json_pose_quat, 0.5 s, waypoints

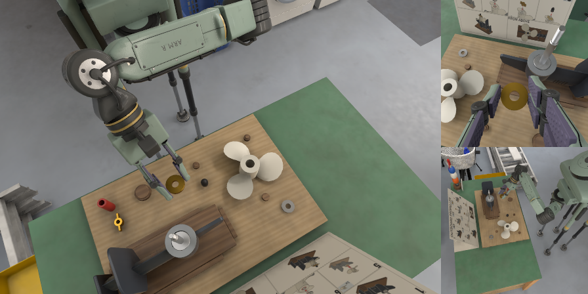R 677 -115 239, 57 11 -82, 18 -98 0, 39. Base. Camera 863 -102 736, -37 20 -91, 51 86 -2
{"arm": {"position": [0.677, -0.115, 0.239], "rotation": [0.030, -0.949, -0.088, -0.301], "gripper": 0.039}, "base": [0.000, 0.000, 0.000]}

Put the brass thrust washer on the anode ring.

{"arm": {"position": [0.761, -0.158, 0.295], "rotation": [-0.009, -0.949, 0.028, -0.315], "gripper": 0.030}}
